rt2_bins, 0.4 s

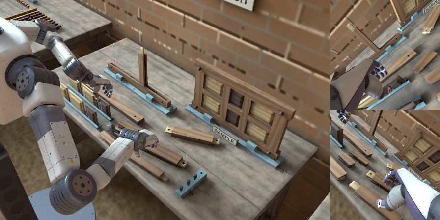R 364 -334 78, 4 13 -99, 96 28 8, 52, tips 15 13 125, 21 80 125, 4 80 125, -12 81 122, -27 83 109. L 420 2 121, 0 0 -100, -100 5 0, 36, tips 15 -21 124, 21 -73 125, 4 -72 125, -13 -72 121, -28 -74 109. Base. Camera -209 -1052 1098, 52 54 -66, 72 -69 1

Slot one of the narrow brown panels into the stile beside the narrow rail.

0 119 120 112 133 140 117 118 128 128 128 128 128 128 128 128 128 128 128 128 128 128 128 128 128 128 128 128 128 158 128 128 128 128 128 128 128 128 128 128 128 128 128 128 128 128 128 128
